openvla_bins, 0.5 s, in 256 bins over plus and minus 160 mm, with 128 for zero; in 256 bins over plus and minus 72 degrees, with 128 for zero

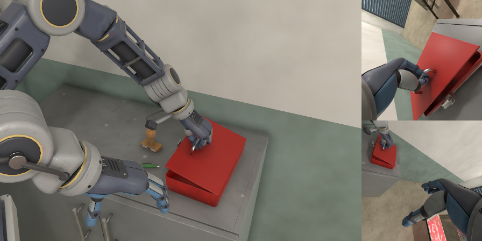R -80 127 524, 0 78 63, 92 -25 32, 81, tips 13 -10 103, 18 89 104, 3 90 105, -11 90 102. L 44 65 992, 0 57 82, -89 -37 26, 0, tips 12 -36 102, 17 -43 104, 3 -43 104, -11 -44 103. Camera 774, 0 -78 -63

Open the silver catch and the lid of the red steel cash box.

128 128 128 128 128 128 255 128 128 128 128 128 128 128 128 128 128 128 128 151 111 100 148 119 143 0 127 135 131 128 124 130 128 126 129 127 126 129
